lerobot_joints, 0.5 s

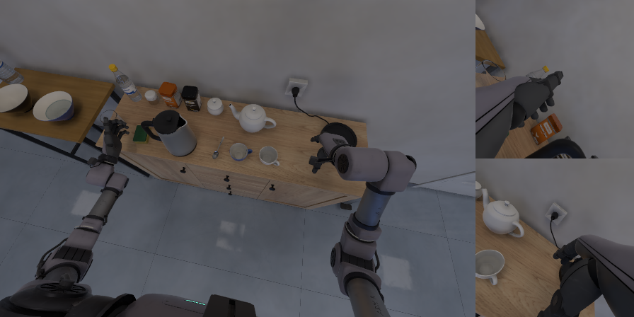R joints 20 18 122 -163 103 -171, 495 -209 255, 0 0 -100, 100 0 0, 96, tips 15 -12 123, 26 105 124, 5 106 125, -16 106 122, -40 102 103. L joints -10 40 72 14 33 118, 500 534 186, 76 -64 8, -64 -77 -4, 0, tips 64 -96 80, 24 -81 105, 5 -84 111, -14 -78 106, -33 -68 91. Torso joints 514. Base. Camera 215 11 801, 36 7 -93, 20 -98 0
{"right_j1.pos": 20.2, "right_j2.pos": 17.6, "right_j3.pos": 121.5, "right_j4.pos": -162.7, "right_j5.pos": 103.3, "right_j6.pos": -170.7, "right_grip.pos": 100, "right_thumb_x.pos": 15.0, "right_thumb_y.pos": -12.0, "right_thumb_z.pos": 123.1, "right_index_x.pos": 25.9, "right_index_y.pos": 105.4, "right_index_z.pos": 124.4, "right_middle_x.pos": 5.0, "right_middle_y.pos": 106.3, "right_middle_z.pos": 125.3, "right_ring_x.pos": -16.1, "right_ring_y.pos": 106.2, "right_ring_z.pos": 121.7, "right_little_x.pos": -39.7, "right_little_y.pos": 102.0, "right_little_z.pos": 103.2, "left_j1.pos": -10.0, "left_j2.pos": 39.5, "left_j3.pos": 71.5, "left_j4.pos": 13.5, "left_j5.pos": 32.7, "left_j6.pos": 118.2, "left_grip.pos": 0, "left_thumb_x.pos": 64.3, "left_thumb_y.pos": -96.1, "left_thumb_z.pos": 79.8, "left_index_x.pos": 24.1, "left_index_y.pos": -80.6, "left_index_z.pos": 105.3, "left_middle_x.pos": 5.0, "left_middle_y.pos": -84.2, "left_middle_z.pos": 110.8, "left_ring_x.pos": -13.9, "left_ring_y.pos": -78.5, "left_ring_z.pos": 105.9, "left_little_x.pos": -32.9, "left_little_y.pos": -68.3, "left_little_z.pos": 90.7, "t1.pos": 513.5, "forward.pos": 0.0, "left.pos": 0.0, "turn_left.pos": 0.0}

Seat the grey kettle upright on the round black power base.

{"right_j1.pos": 20.2, "right_j2.pos": 17.6, "right_j3.pos": 121.5, "right_j4.pos": -162.7, "right_j5.pos": 103.3, "right_j6.pos": -170.7, "right_grip.pos": 100, "right_thumb_x.pos": 15.0, "right_thumb_y.pos": -12.0, "right_thumb_z.pos": 123.1, "right_index_x.pos": 25.9, "right_index_y.pos": 105.4, "right_index_z.pos": 124.4, "right_middle_x.pos": 5.0, "right_middle_y.pos": 106.3, "right_middle_z.pos": 125.3, "right_ring_x.pos": -16.1, "right_ring_y.pos": 106.2, "right_ring_z.pos": 121.8, "right_little_x.pos": -39.7, "right_little_y.pos": 102.0, "right_little_z.pos": 103.2, "left_j1.pos": -1.4, "left_j2.pos": 32.7, "left_j3.pos": 65.3, "left_j4.pos": 4.5, "left_j5.pos": 30.9, "left_j6.pos": 119.9, "left_grip.pos": 0, "left_thumb_x.pos": 63.4, "left_thumb_y.pos": -96.7, "left_thumb_z.pos": 79.8, "left_index_x.pos": 24.4, "left_index_y.pos": -80.8, "left_index_z.pos": 105.8, "left_middle_x.pos": 5.0, "left_middle_y.pos": -84.1, "left_middle_z.pos": 110.8, "left_ring_x.pos": -13.9, "left_ring_y.pos": -78.8, "left_ring_z.pos": 106.4, "left_little_x.pos": -32.7, "left_little_y.pos": -68.3, "left_little_z.pos": 90.6, "t1.pos": 513.5, "forward.pos": 0.0, "left.pos": 0.0, "turn_left.pos": 0.0}
